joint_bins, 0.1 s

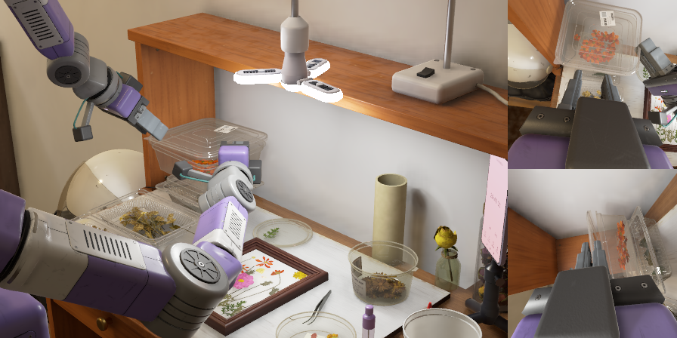R joints 35 113 82 72 17 -1 -53, 690 74 140, 73 68 -2, -1 -1 -100, 8. L joints -36 46 -49 114 -38 -17 44, 580 188 184, 69 0 -72, 0 -100 0, 35. Torso joints 213. Camera -248 -988 735, 62 67 -41, 73 -68 -2

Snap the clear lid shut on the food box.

128 129 128 125 127 131 128 0 129 134 128 120 133 128 128 1 128
